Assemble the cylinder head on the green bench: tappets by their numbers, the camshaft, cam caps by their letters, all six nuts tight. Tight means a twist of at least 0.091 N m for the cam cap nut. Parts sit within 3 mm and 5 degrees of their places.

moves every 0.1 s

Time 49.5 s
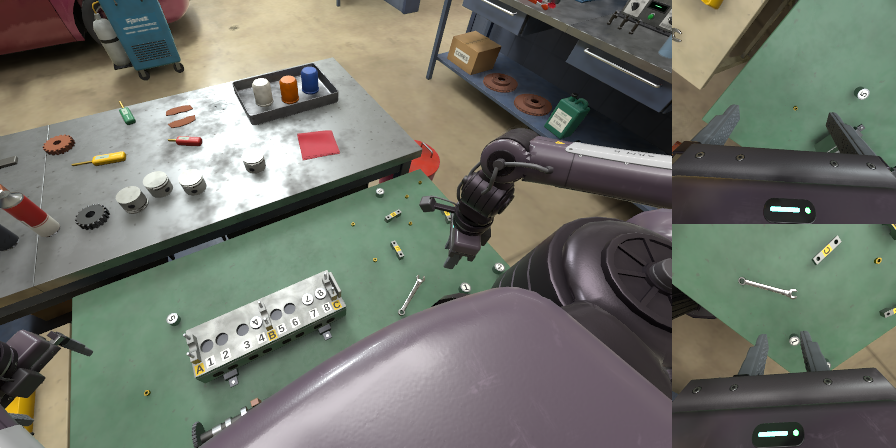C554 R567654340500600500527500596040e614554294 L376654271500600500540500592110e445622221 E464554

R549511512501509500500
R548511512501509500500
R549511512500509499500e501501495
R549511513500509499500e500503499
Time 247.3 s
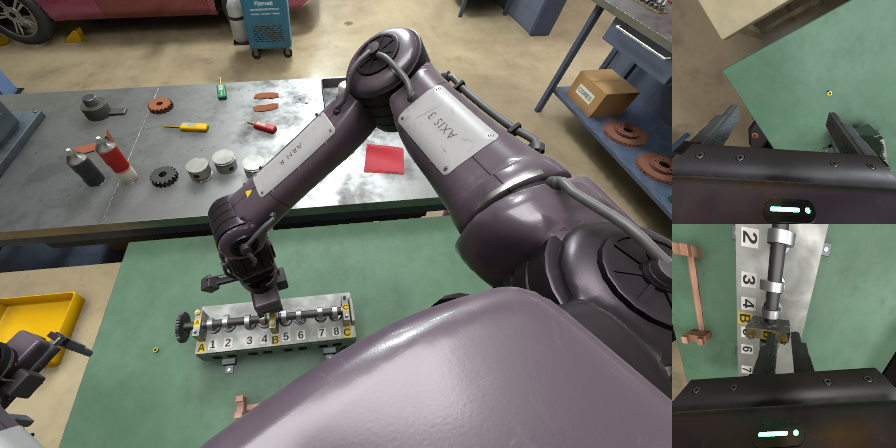C554 R465665314500600500456500590018e518550339 L376655271500600500540500592110e446622220 E464554

R501500499500448500500e499500500
R501499499500448500500e499500499 Le497499498
R501499500500448500500e498499500
R501499500500451500500
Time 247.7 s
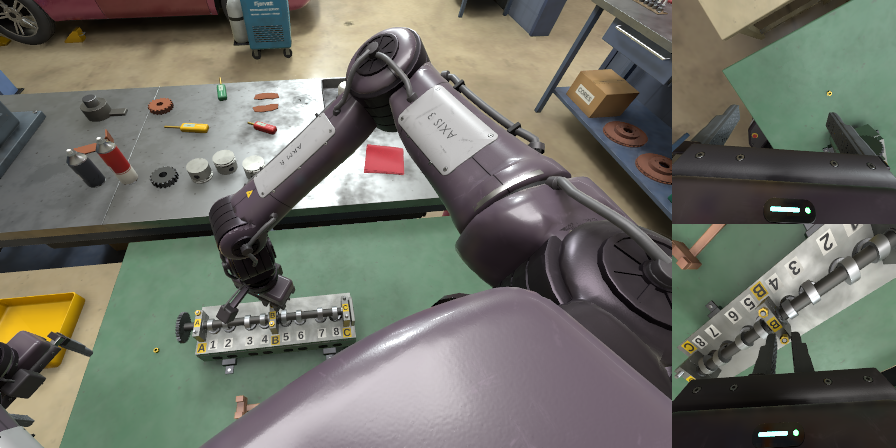C554 R465665314500600500405500531018e517550339 L376655271500600500540500592110e446622220 E464554

R501500499500470500500
R500499499500490500500
hold
R501499500500500500483
hold
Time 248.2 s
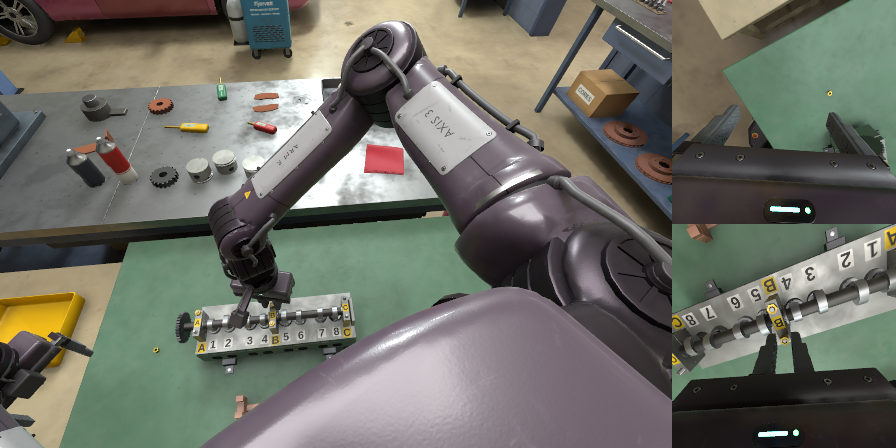C554 R465665314500600500401500514018e516548338 L376655271500600500540500592110e446622220 E464554

hold
hold
R501500499
hold
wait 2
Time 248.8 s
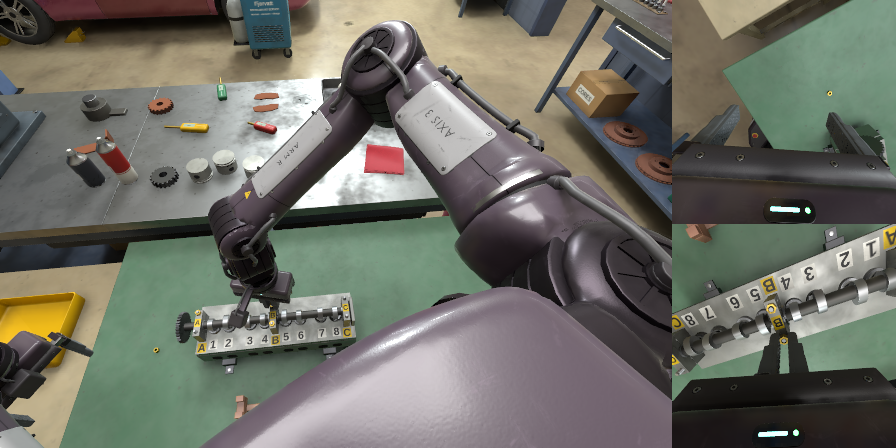C554 R465665314500600500401500514010e516548338 L376655271500600500540500592110e446622220 E464554

R502500499500523500500
R502500499500545500500
R502500499500552500500
R502500499500553500500
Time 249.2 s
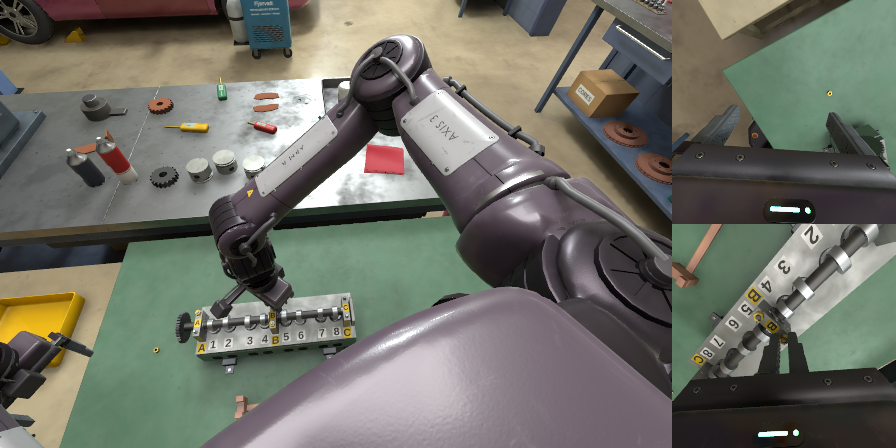C554 R465665314500600500422500563010e519552339 L376655271500600500540500592110e446622220 E464554

R502500499500553500500
R501500499500552500500
R501500500500552500500
R501500500500552500500e505512500
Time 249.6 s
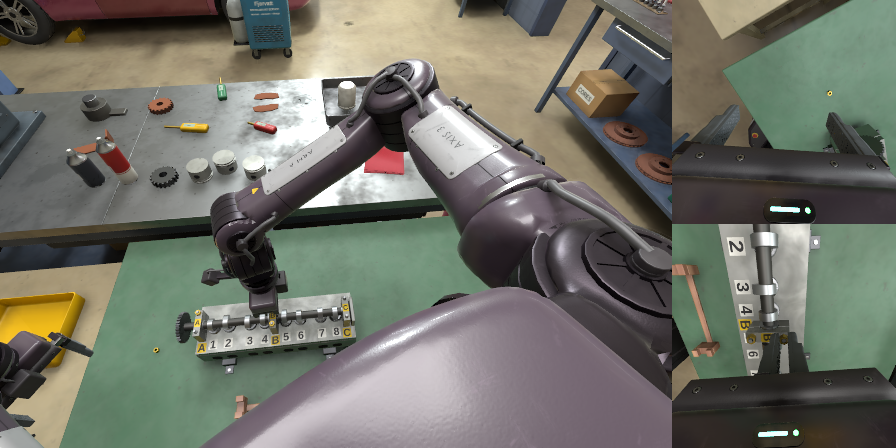C554 R465665313500600500491500600010e523559340 L376655271500600500540500592110e446622220 E464554

R501500500501552500500
R501500500501553500500
R501500500500552500500
R501500500500552500500
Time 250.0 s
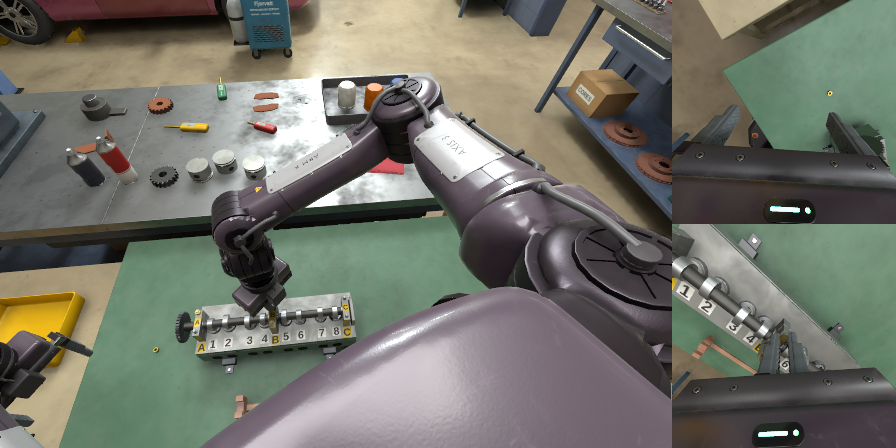C554 R465665313500600500566500575010e526565340 L376655271500600500540500592110e446622220 E464554

R502500501501552500500
R502500501501552500500e504510498
R502500501500552500500
R502500501500552500500e499502499
